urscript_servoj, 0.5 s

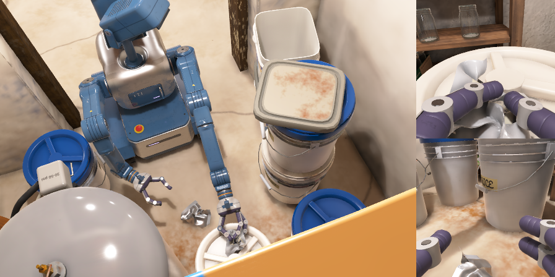R joints 121 0 118 139 -78 -89, 587 -78 247, 75 63 -20, 65 -76 0, 66, tips 0 -42 146, 12 40 146, -12 40 146. L joints 112 -5 43 -4 10 88, 921 151 417, 97 -9 -22, -12 -99 -12, 15, tips 0 26 144, 12 8 143, -12 -20 145. Torso joints 15. Camera 1345 49 2024, -47 8 -88, 33 94 -9
servoj([2.1088, 0.0047, 2.0654, 2.4326, -1.3544, -1.5581]) # right
rq_move(122) # right
set_thumb([0.000, -0.042, 0.146]) # right
set_index([0.012, 0.040, 0.146]) # right
set_middle([-0.012, 0.040, 0.146]) # right
servoj([1.9560, -0.0928, 0.7566, -0.0623, 0.1703, 1.5405]) # left
rq_move(225) # left
set_thumb([0.000, 0.026, 0.144]) # left
set_index([0.012, 0.008, 0.143]) # left
set_middle([-0.012, -0.020, 0.145]) # left
set_torso([0.015])

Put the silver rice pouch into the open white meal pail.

rq_move(123) # right
set_index([0.012, 0.041, 0.147]) # right
set_middle([-0.012, 0.041, 0.147]) # right
servoj([2.1314, -0.0969, 0.9753, -0.0822, 0.2162, 1.5747]) # left
rq_move(226) # left
set_thumb([0.000, 0.024, 0.145]) # left
set_index([0.012, 0.000, 0.146]) # left
set_middle([-0.012, -0.017, 0.147]) # left
